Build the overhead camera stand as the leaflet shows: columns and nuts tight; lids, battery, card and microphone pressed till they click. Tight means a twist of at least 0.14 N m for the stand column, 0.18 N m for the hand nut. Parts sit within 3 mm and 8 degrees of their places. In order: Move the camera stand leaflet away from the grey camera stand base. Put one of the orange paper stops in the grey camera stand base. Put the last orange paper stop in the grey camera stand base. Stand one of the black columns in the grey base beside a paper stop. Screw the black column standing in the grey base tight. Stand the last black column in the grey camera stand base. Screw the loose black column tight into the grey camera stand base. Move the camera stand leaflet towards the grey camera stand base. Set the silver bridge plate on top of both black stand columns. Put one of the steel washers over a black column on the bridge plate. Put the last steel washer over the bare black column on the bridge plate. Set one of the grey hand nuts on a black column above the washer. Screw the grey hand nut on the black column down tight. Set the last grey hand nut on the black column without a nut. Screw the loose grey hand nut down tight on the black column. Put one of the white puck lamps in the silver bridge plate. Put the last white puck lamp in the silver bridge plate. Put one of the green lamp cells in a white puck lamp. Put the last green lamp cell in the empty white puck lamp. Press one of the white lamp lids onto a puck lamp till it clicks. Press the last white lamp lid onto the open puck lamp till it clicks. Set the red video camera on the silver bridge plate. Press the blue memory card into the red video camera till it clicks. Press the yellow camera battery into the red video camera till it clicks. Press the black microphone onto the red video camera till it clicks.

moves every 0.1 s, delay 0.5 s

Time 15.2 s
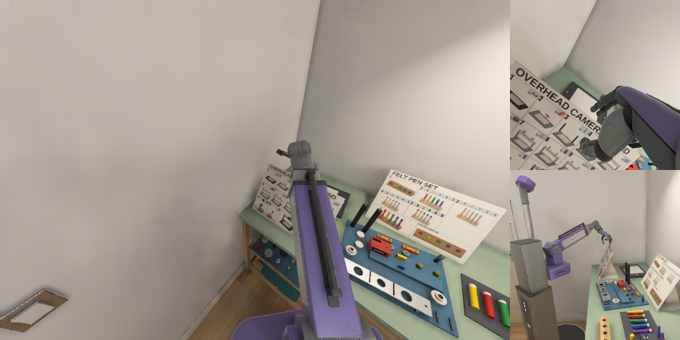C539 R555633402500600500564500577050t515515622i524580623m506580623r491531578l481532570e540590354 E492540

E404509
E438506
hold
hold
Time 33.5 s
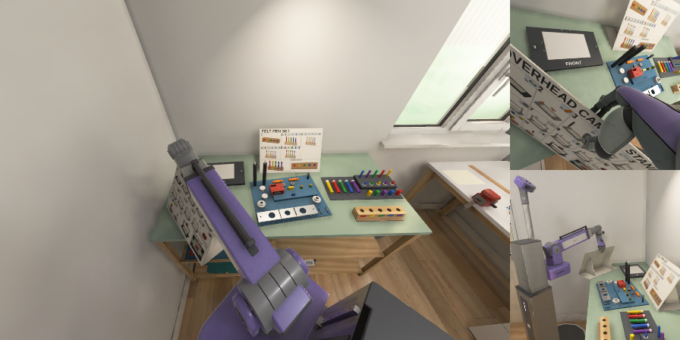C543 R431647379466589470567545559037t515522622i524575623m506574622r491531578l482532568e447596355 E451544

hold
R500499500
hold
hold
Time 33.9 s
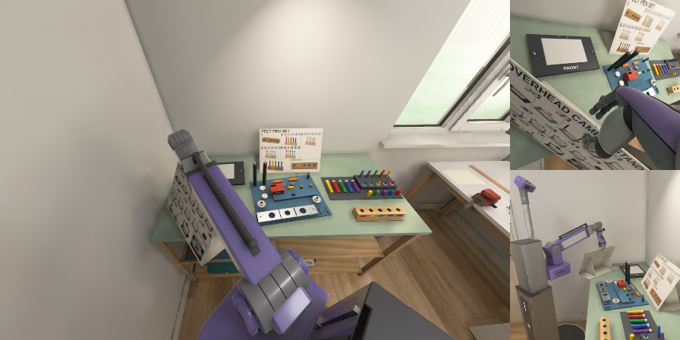C543 R433639381466589470566545559036t515522622i524573623m506574622r491532579l482532570e449589357 E451544

Rt500499500i500502500m500499500
Rt500492501i498509500m499491497
Rt500481502i496520499m498479488
Rt500475501i494525497m499469473
Rt501477499i495520496m501476473
Ri496511496m501486479
hold
Rt500497499m500497494
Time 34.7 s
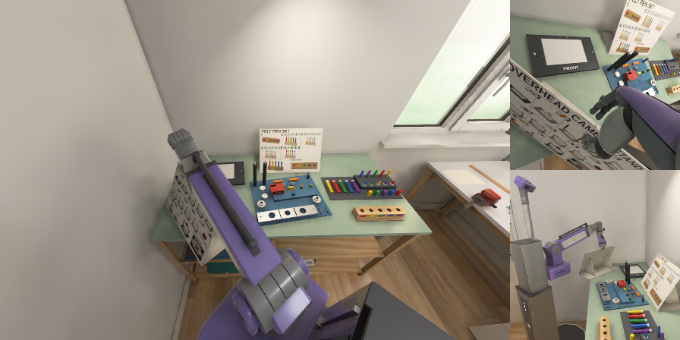C543 R433638381466589470567545559039t515520622i523576623m506571622r491532579l482532570e449588358 E451544

hold
R507499504501498500500t500503500i500497501
R517497510501496499500t500507500i500494502
R529497517502494498500t499510500i499491502
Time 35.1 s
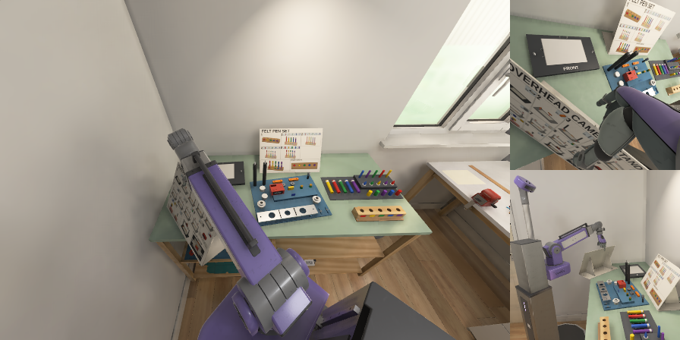C543 R433638381466589470567545559063t515493623i517602619m506539592r491532579l482532570e449588358 E451544

R537500523503492497500t499510500i499490502
R542503526503491497500t500510500i500491502
R545504527503491497500t500511500i500495501
R545504527504491497500t500510500i500495501
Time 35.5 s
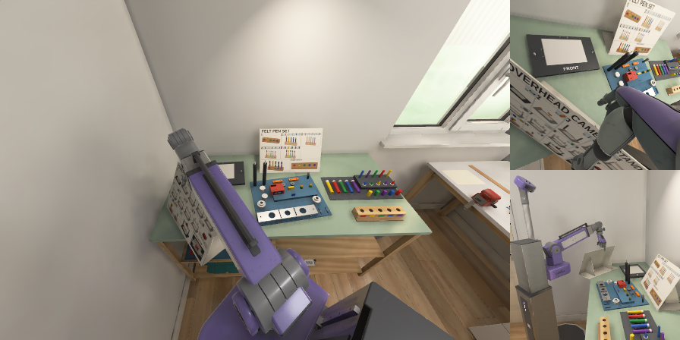C543 R434638381467589470566545560064t515491622i516603619m506536587r491532579l482532570e449588358 E451544

R545505527505491497500t500508500i500493501
R544505526504491497500t500506500i500491501
R545505526504491497500t500504500i500489500
R545504527504491497500t500504500i499489500
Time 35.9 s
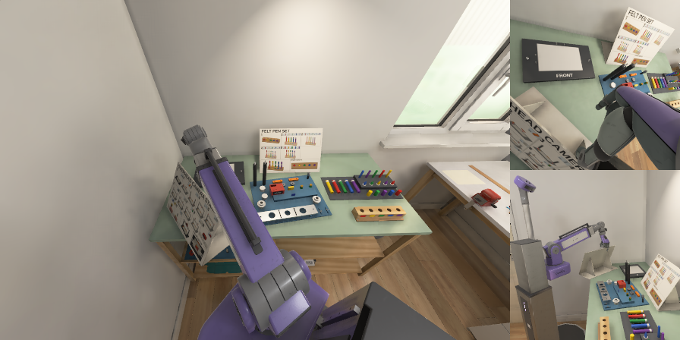C543 R448638390473591469561541568046t515503622i515591622m506536586r491532579l482532570e460589363 E451544

R545504527505491497500t500505500i499490500
R545504527505491498500t500506500i500495500
R545505526505491498500t500506500i500497500
R544505526505492498500t500497500i500496500
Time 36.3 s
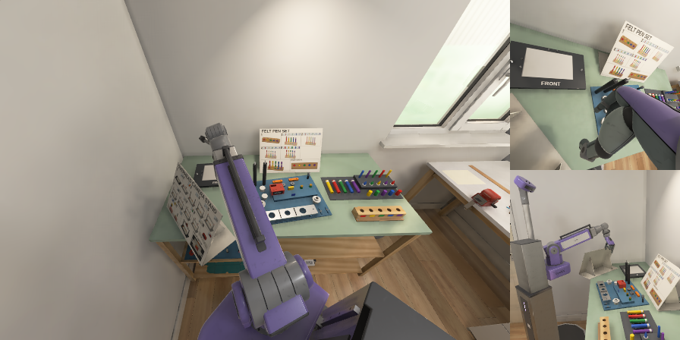C543 R466640401480593471552536577031t515514622i516583623m506536586r491532579l482532570e473591369 E451544

R544505526505492498500t501508498i502487498m501499498r500499497l501500499
R544504526505491498500t500502500i500500499m501500500r500500499l500500501
R545505527505491498500t500503500i500501500l500500501
R544507527505491498500t500500501i499507501m500501501
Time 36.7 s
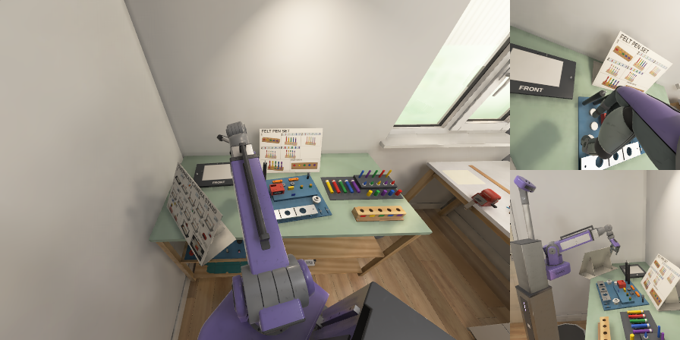C543 R485642412486595473543530585019t515520622i515571623m506536586r491532579l482532570e488593376 E451544

R544510526505490498500t500501500
R542515525505490498500
R539522523506489498500
R535530520507489499500
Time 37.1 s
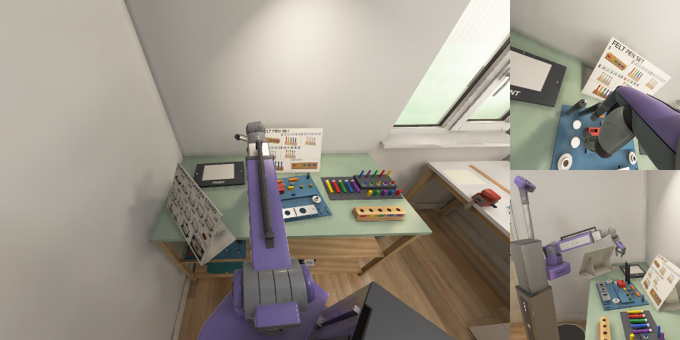C543 R503644422491597478532524591009t515525621i516563622m507536585r491531578l482532569e503595382 E451544

R529538516507488499500
R520544511506489499500
R510548506505490500500
R504552502505490500500
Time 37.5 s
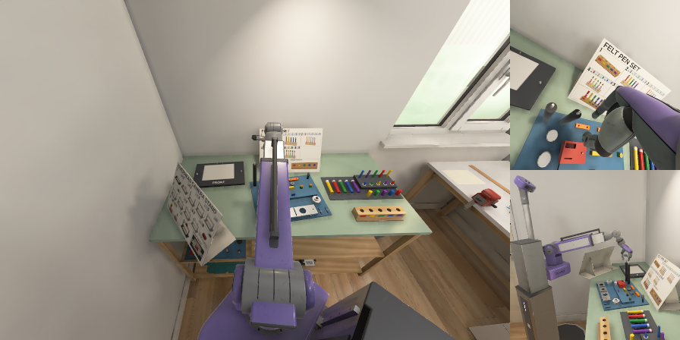C544 R526653433496598482520518596013t515525622i515570623m507537586r491532578l482532570e523603389 E451544

R501553499505491500500
R500549498505492500500
R499543499505493500500
R499534499503494500500
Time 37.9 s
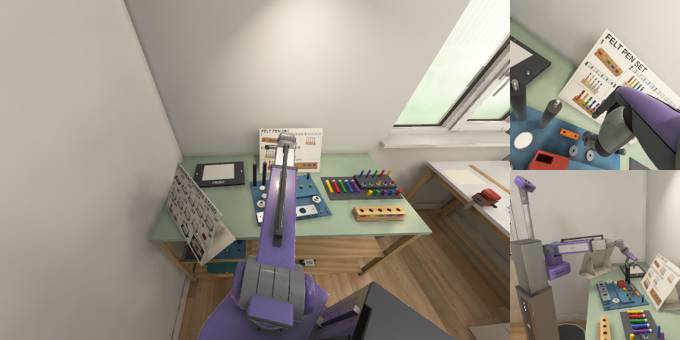C544 R538667440500599490504510599013t515526622i515570623m507537586r491532578l482532570e536616392 E451544

R500526499502496501500
R500516499501498501500
R500506499501499500500
R499501499
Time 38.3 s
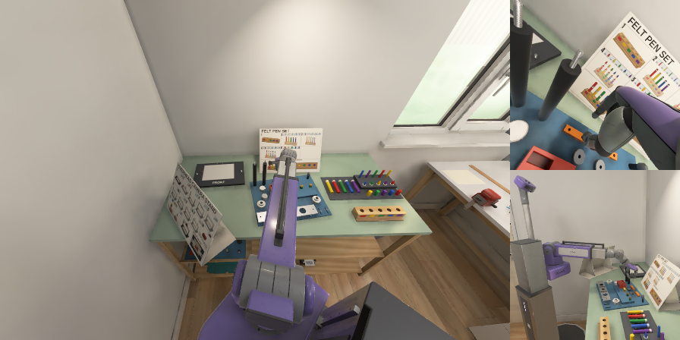C544 R539688441500600496491504600013t515526622i515570623m507537586r491532578l482532570e540635391 E451544

hold
hold
hold
hold
